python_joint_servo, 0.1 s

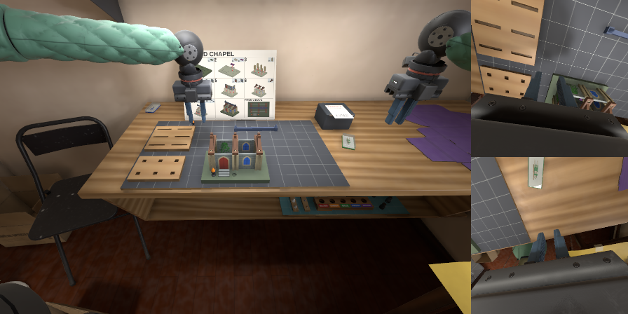R joints 99 58 -85 108 -82 100 -141, 728 -319 182, 0 0 -100, 22 -98 0, 19. L joints 123 54 -119 116 106 -81 69, 687 273 135, 0 -1 -100, 24 -97 1, 32. Torso joints 514. Camera 144 18 463, 74 17 -65, 22 -98 0
right.servo_j([1.728, 1.008, -1.478, 1.892, -1.426, 1.753, -2.459])
right.gripper.move(0.019)
left.servo_j([2.144, 0.948, -2.070, 2.020, 1.853, -1.408, 1.208])
left.gripper.move(0.032)
torso.move(0.514)

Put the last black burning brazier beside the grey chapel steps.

left.servo_j([2.100, 0.940, -2.077, 1.918, 1.834, -1.400, 1.128])
